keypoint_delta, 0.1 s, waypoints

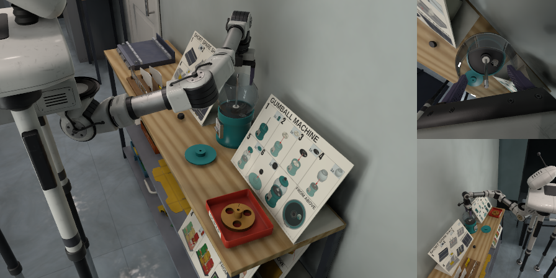R 113 643 1218, 1 100 0, 99 -1 -17, 89. Camera 909, 0 60 80, 100 0 0

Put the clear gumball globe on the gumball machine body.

R501496501494500499504501498
